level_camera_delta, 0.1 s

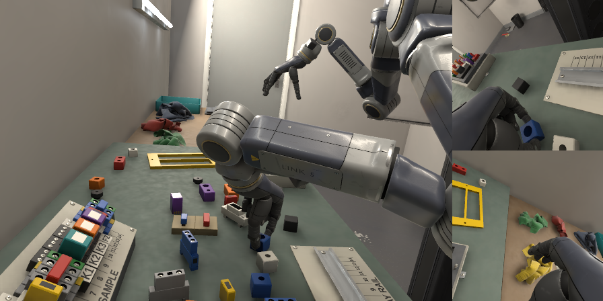R 205 104 1131, 0 100 0, -94 0 35, 96, tips 15 -12 123, 21 106 124, 4 106 125, -13 107 122, -28 104 102. L 89 305 510, 0 100 0, -59 0 -81, 12, tips 15 -28 124, 15 -68 125, 6 -43 74, -10 -40 66, -21 -39 59. Base. Camera 1179, 2 28 96, 100 -8 0

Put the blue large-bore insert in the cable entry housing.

R500500500 L500493500500500500488t501492498i501509498m500500497r500500497l500500498 B500500500
